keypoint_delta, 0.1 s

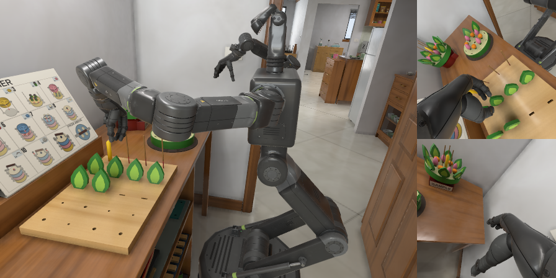R 101 263 1458, 0 100 0, -81 0 58, 96, tips 15 -12 123, 21 106 124, 4 106 125, -13 107 122, -28 104 102. L -288 357 789, -6 96 -26, -25 -27 -93, 20, tips 14 -29 125, 23 -64 125, 6 -65 126, -10 -40 66, -22 -39 59. Base. Camera 536, 2 40 92, 100 -5 0

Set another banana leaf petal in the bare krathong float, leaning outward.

R500500500 L475533455507500502500498494t500500500i500501500m500500500r500500500l500500500 B500500500
